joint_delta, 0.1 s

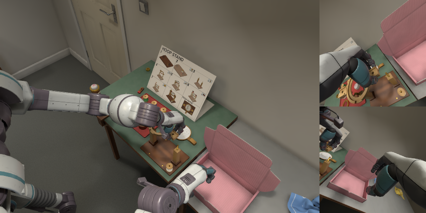R joints 69 78 -49 126 52 -48 34, 667 -326 323, 34 3 -94, 88 34 33, 56, tips 21 20 153, 30 96 155, 6 96 154. L joints 67 13 -50 108 9 -115 66, 704 -24 222, 2 2 -100, -94 -34 -3, 28, tips 21 -33 153, 34 -81 154, 9 -81 155. Torso joints 508. Base. Camera 430 -628 1164, 22 62 -75, 93 -36 -3

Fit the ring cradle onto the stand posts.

R500501500500500501500499t500500500i500500500m500500500 L568504417455575496589485t502469490i498514495m499517493 B500500500
